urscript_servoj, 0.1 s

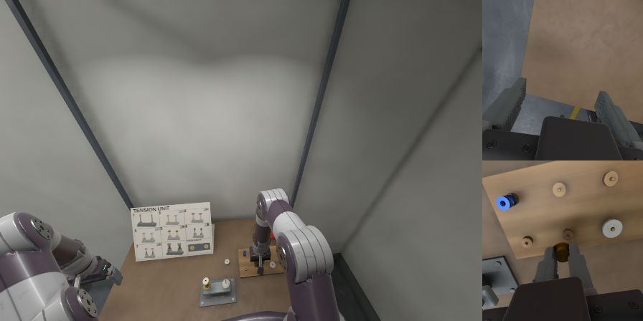R joints 0 44 45 88 -1 3 8, 381 -191 79, 0 0 -100, -13 -99 0, 19. L joints 37 42 5 106 0 27 -37, 380 428 238, 0 0 -100, 0 -100 0, 94. Torso joints 884. Base. Camera 30 -20 959, 81 -19 -56, -23 -97 0
servoj([0.0076, 0.7636, 0.7843, 1.5363, -0.0210, 0.0578, 0.1432]) # right
rq_move(203) # right
servoj([0.6450, 0.7350, 0.0846, 1.8579, 0.0008, 0.4651, -0.6457]) # left
rq_move(0) # left
set_torso([0.884])
set_base([0.000, 0.000, 0.0000])

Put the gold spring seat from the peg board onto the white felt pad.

servoj([-0.0949, 0.6447, 0.7784, 1.6430, 0.0004, 0.0827, 0.2238]) # right
rq_move(220) # right
set_base([0.000, 0.000, -0.0001])
